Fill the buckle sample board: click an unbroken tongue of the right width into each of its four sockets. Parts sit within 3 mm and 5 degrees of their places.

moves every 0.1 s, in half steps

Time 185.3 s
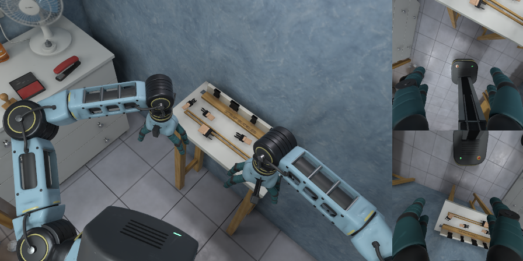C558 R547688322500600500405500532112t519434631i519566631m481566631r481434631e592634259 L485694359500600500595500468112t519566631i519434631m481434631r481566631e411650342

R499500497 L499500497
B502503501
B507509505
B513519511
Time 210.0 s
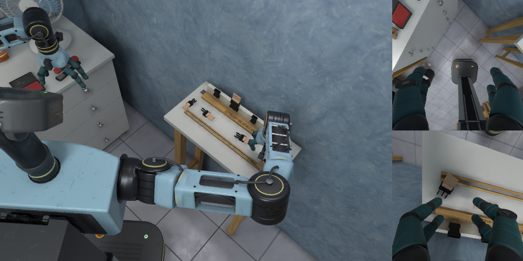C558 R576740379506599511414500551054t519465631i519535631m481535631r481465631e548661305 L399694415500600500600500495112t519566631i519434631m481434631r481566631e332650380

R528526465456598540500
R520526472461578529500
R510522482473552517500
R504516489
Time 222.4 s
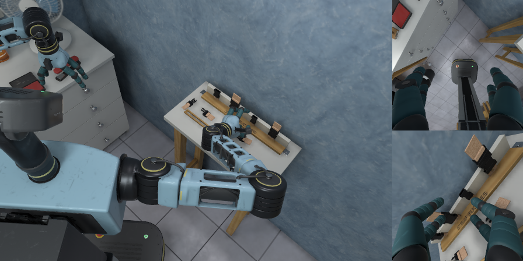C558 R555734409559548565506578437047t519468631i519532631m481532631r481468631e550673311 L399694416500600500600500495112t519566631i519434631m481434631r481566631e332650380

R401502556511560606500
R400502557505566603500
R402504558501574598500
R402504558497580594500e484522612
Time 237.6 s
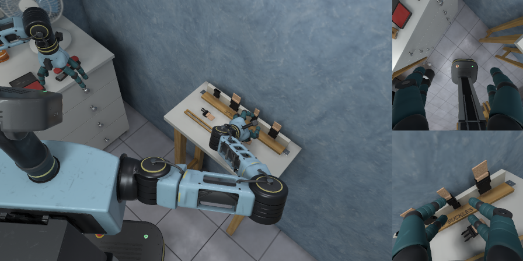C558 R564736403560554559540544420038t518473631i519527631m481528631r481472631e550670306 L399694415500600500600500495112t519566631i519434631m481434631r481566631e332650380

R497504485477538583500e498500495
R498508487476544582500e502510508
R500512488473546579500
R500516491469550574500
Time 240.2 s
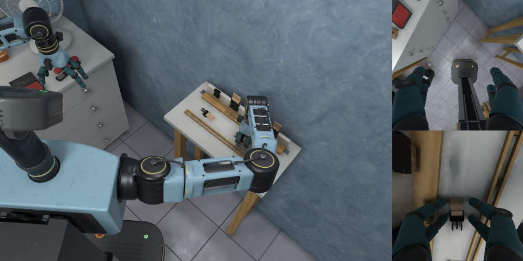C558 R563757400504600498448500414039t518472631i519527631m481528631r481472631e550678328 L399694416500600500600500495112t519566631i519434631m481434631r481566631e332650379

hold
hold
Rt500504500i500495500m500495500r500505500
hold
Rt500504500
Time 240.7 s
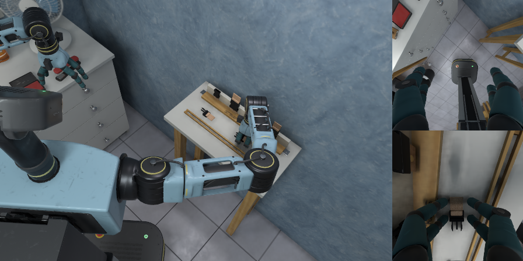C558 R563757400504600498448500414032t518476631i519524631m481525631r481475631e550679329 L399694416500600500600500495112t519566631i519434631m481434631r481566631e332650380

Rt500504500i500495500m500495500r500505500
Rt500504500i500496500m500495500r500505500
Rt500504500i500496500m500495500r500505500
Rt500504500i500496500m500495500r500505500
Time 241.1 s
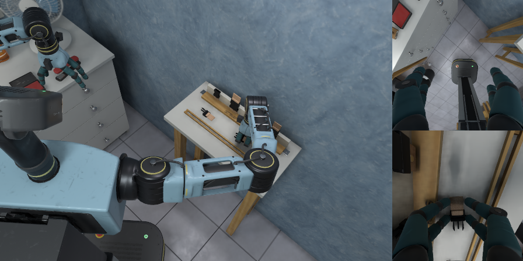C558 R563757400504600498448500414023t518480631i519519631m481522631r481478631e550679329 L399694416500600500600500495112t519566631i519434631m481434631r481566631e332650380

Rt500504500i500496500m500495500r500505500
Rt500504500i500496500m500499500r500501500
Rt500504500i500496500
Rt500504500i500496500m500500499r500500499
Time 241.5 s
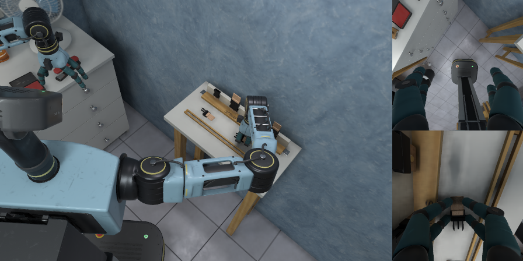C558 R563757400504600498448500414015t518484631i519515631m481522631r481479631e550679328 L399694416500600500600500495112t519566631i519434631m481434631r481566631e332650380

Rt500504500i500496500
Rt500505500i500495500
Rt500505500i500495500
Rt500505500i500495500m500501500
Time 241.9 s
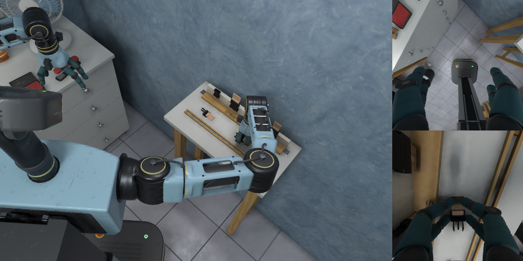C558 R563757400504600498448500414008t518488631i519512631m481522631r481478631e550679329 L399694415500600500600500495112t519566631i519434631m481434631r481566631e332650380

Rt500501500i500494500
Ri500497499
Rt500513494i500483491m500483494r500517494
Rt500524487i500468479m500466484r500533484
Rt500531480i500458467m500457474r500543473
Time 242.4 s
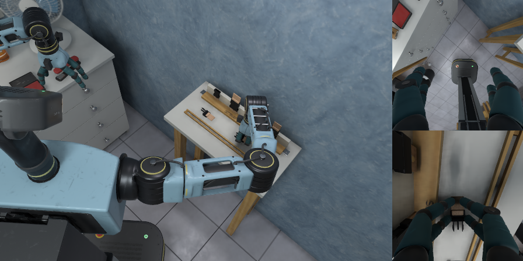C558 R563757400504600498449500414007t519488631i519511631m481520630r481481630e550679329 L399694416500600500600500495112t519566631i519434631m481434631r481566631e332650380

Ri500458467m500459474
hold
Rr500541473
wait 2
R492482493
R487460491503498499500
R474428493509490491500t500529482i500460470m500463477r500538476
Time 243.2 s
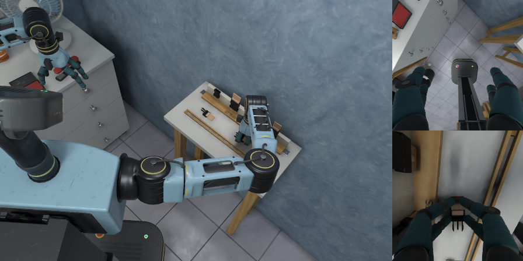C558 R563756399504600498449500414007t519488631i519511631m481519630r481481630e550678327 L399694416500600500600500495112t519566631i519434631m481434631r481566631e332650380

R462408500519478481500t500524487i500466478m500469484r500532483
R449400513529466468500t500527484i500462473m500465480r500536479
R444404528535456457500t500529481i500459468m500461476r500540475
R442416544537450449500t500530480i500458466m500460474r500541473
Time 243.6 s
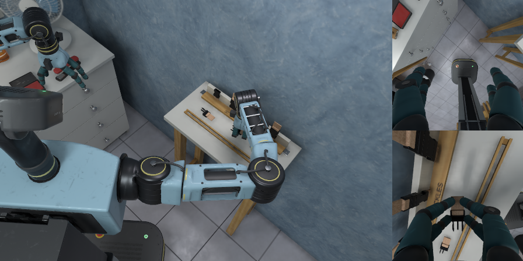C558 R557742401518598512463518409007t519488631i519511631m481519630r481481630e551674319 L399694415500600500600500495112t519566631i519434631m481434631r481566631e332650379

R444430554535448444500
R444444561533448439500t500530481
R446454566534450434500
R446464571531452430500
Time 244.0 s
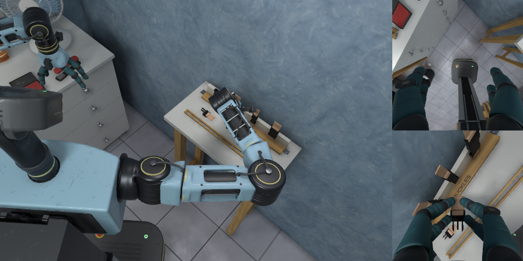C558 R549732410540584536498540408007t519489631i519511631m481519630r481481630e551674318 L399694416500600500600500495112t519566631i519434631m481434631r481566631e332650380

R446470573529456427500
R448478574525460425500
R450484575524464422500
R453490577522468418500e479548589
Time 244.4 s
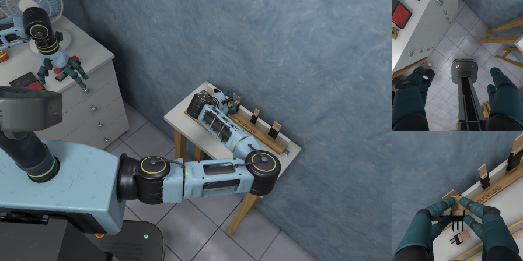C558 R543727423558558557536545418006t519489631i519511631m481519630r481481630e550678328 L399694416500600500600500495112t519566631i519434631m481434631r481566631e332650380

R455494578521472416500e472552594
R458500577520476413500e464554596
R459506576518480412500e454556598
R463512571516486413500
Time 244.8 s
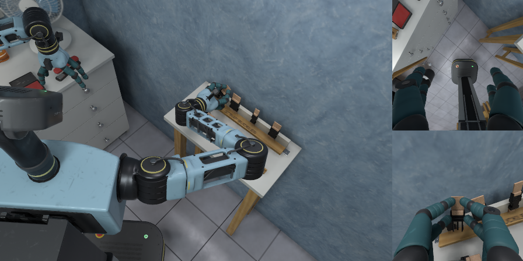C558 R537726435568523570564530429006t519489631i519511631m481519630r481481630e545686342 L399694416500600500600500495112t519566631i519434631m481434631r481566631e332650380

R466516566515492417500
R475520555512496427500
R481520540512498440500
R489518524509500459500
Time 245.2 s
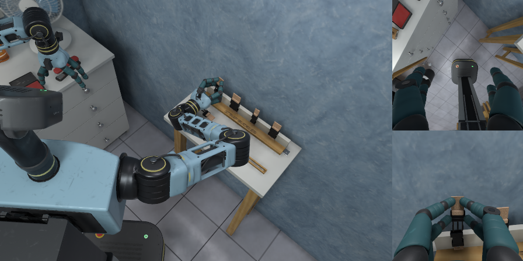C558 R533728444568493573573509432006t519489631i519511631m481519630r481481630e537694354 L399694416500600500600500495112t519566631i519434631m481434631r481566631e332649380

R496514511
R498508504501500489500t499527483i500460469m500462477r500538476
R500502500t499522489i500466478m500469485r500531484
Ri500467479m500470485
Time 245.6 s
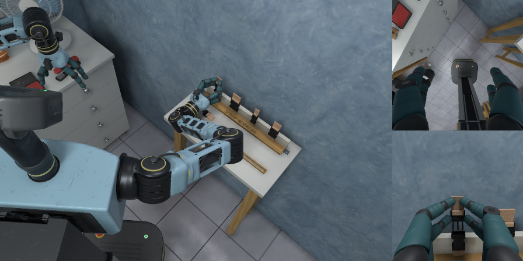C558 R532730447566481572574501432006t519489631i519511631m481519630r481481630e534697357 L399694416500600500600500495112t519566631i519434631m481434631r481566631e332649379

hold
hold
R501500498
R501504498501500498500
R499506497502500496500
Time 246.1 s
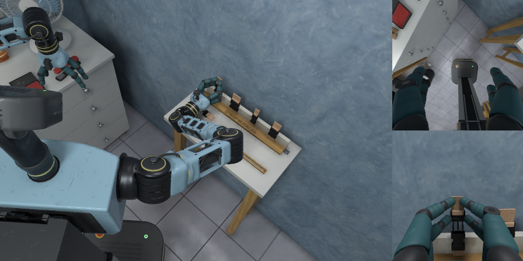C558 R532730447566481572574500433006t519489631i519511631m481520630r481481630e534697357 L399694416500600500600500495112t519566631i519434631m481434631r481566631e332650379

R497508494
R493506492
R495506493
R497506496
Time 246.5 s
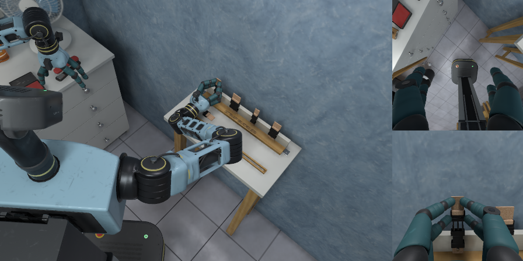C558 R532732446566480572574500433007t519488631i519511631m481520630r481481630e533698357 L399694416500600500600500495112t519566631i519434631m481434631r481566631e332650380

R502506501
R503504504t500523487i500465476m500468483r500532483
R504504505
R504506505m500467482r500533482
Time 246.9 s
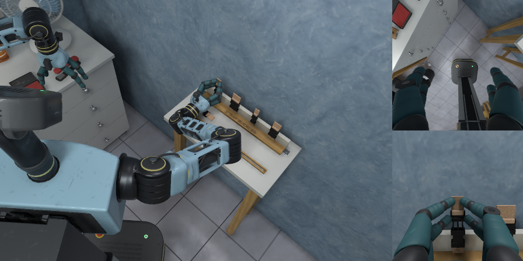C558 R532732447566480572574500433007t519488631i519512631m481520630r481481630e533698357 L399694415500600500600500495112t519566631i519434631m481434631r481566631e332650380

R502508501t499522489i500466478m500470485r500531485
R501510498t499525486i500463474m500466481r500534481
R500512496t499527484i500460469m500462477r500538477
R498512495t500530481i500457465m500459473r500541473
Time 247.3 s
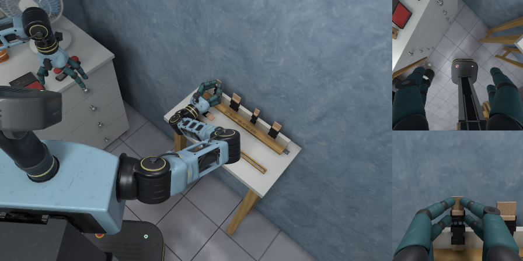C558 R532734447566480572574500433007t519488631i519511631m481519630r481481630e532699358 L399694416500600500600500495112t519566631i519434631m481434631r481566631e332650380

R498512495t500529482i500458466m500460474r500540474
R497512496t500524487i500464475m500467482r500533482
R497512496t499522489i500466478m500470485r500530485
R499514497499500502500
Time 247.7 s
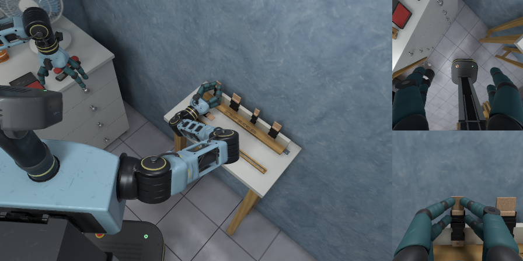C558 R532736447566480572574500433007t519488631i519511631m481520630r481481630e532700358 L399694416500600500600500495112t519566631i519434631m481434631r481566631e332650380

R499514497496500503500
R499514497495500504500t500523488i500465477m500469484r500532484
R499518497493500505500t500525486i500462473m500465480r500535480
R500522500492500507500t499528483i500459468m500461476r500539476
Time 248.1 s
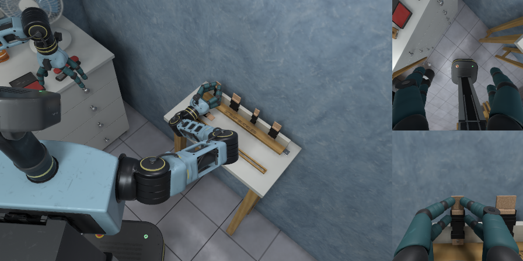C558 R532737447566482572574500432007t519488631i519511631m481519630r481481630e531700358 L398694415500600500600500495112t519566631i519434631m481434631r481566631e332649380

R500524500492500507500t499530482i500457465m500459474r500541473
R499528497491498509500t499530480i500458466
R501532498489498508500
R504502502500500500500t499530481
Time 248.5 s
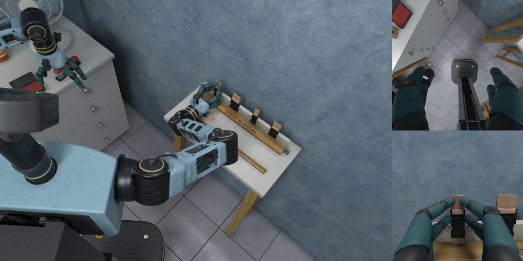C558 R532737447567484573574500432007t520488631i519512631m481519630r481481630e531700358 L398694415501600500600499495112t519566631i519434631m481434631r481566631e332650380

R504502502
hold
hold
hold
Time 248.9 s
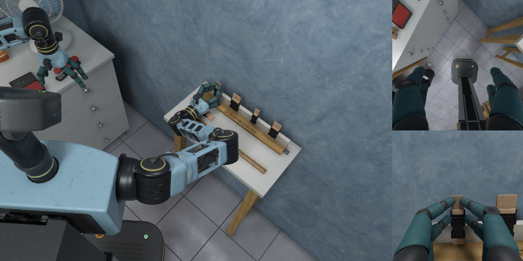C558 R532737447567483572573500432007t520489631i519512631m481519630r481481630e531700358 L398694415500600500600500495112t519566631i519434631m481434631r481566631e332650380

hold
R504496502
R502490501
R502488501
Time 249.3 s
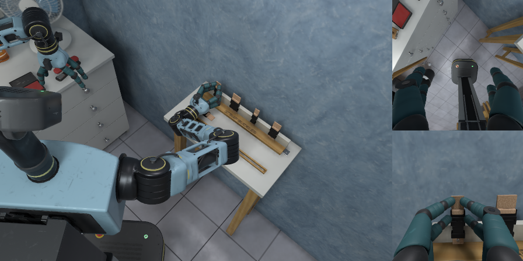C558 R532737447567483572574500432007t520489631i519512631m481519630r481481630e532700358 L398694415500600500600500495112t519566631i519434631m481434631r481566631e332650380

hold
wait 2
Rt499524487i500465477m500467483r500533482
R499490497t500509497i500487495m500488496r500512496
R493486487t500499500i500501500m500501500r500499500
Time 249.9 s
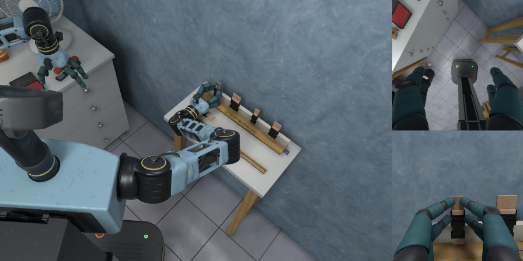C558 R532737447567484573574500432007t519489631i519512632m481520630r481481630e532700357 L399694416500600500600500495112t519566631i519434631m481434631r481566631e332649379

R483478473t500496500i500503500m500503500r500497500
R474464447t500494500i500506500m500505500r500495500
R470454422t500483500i500518500m500515500r500486500
R476438405m500510500r500490500
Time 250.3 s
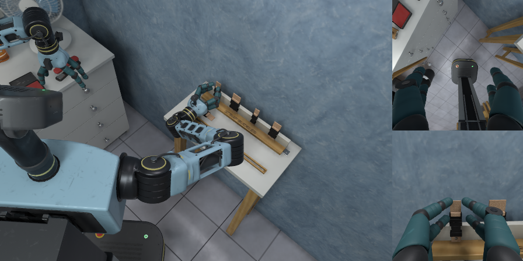C558 R529733441567484573574500432020t519481631i519518632m481525631r481475631e535698354 L399694415500600500600500495112t519566631i519434631m481434631r481566631e332649379

R487426399i500512499m500504500r500496500
R498422403
R505426416
R508440436
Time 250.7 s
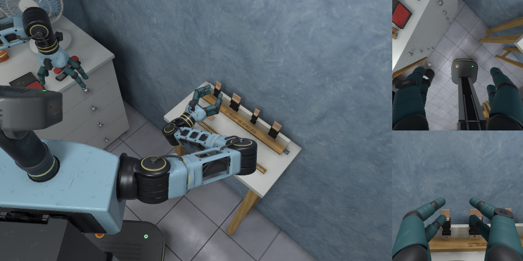C558 R528722426567484573574500433042t519471631i519529631m481530631r481470631e543692345 L399694416500600500600500495112t519566631i519434631m481434631r481566631e332650380

R507456454
R504474472
hold
hold
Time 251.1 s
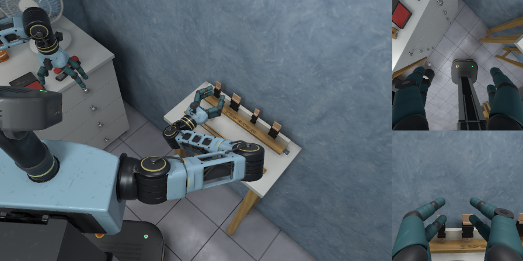C558 R529716421567484573574500433042t519471631i519529631m481530631r481471631e546689340 L399694416500600500600500495112t519566631i519434631m481434631r481566631e332650380

hold
R499498497
hold
hold
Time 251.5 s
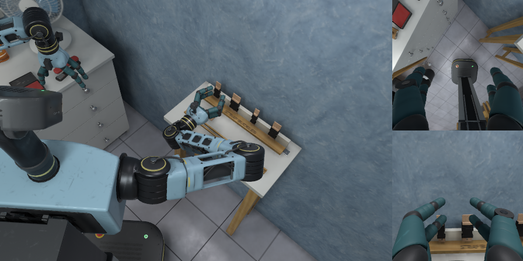C558 R529716420567483573574500432042t519471631i519529631m481530631r481471631e546689340 L399694416500600500600500495112t519566631i519434631m481434631r481566631e332650380

hold
hold
hold
hold
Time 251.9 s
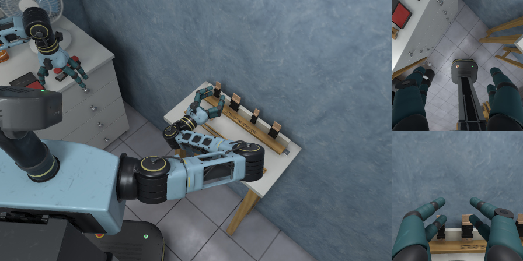C558 R529716420567483572574500432042t519471631i519529631m481530631r481471631e546689340 L399694416500600500600500495112t519566631i519434631m481434631r481566631e332650380

done
